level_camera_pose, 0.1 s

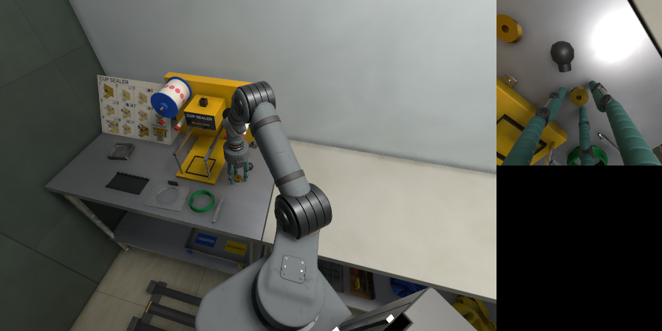R -47 789 626, 1 100 0, 97 -1 -24, 54. Base. Head -31 48. Camera 807, 0 75 66, 100 0 0
R488697406501600500597499476054 B500500500 E500500

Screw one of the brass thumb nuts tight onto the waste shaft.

R488697406500600500597500476054
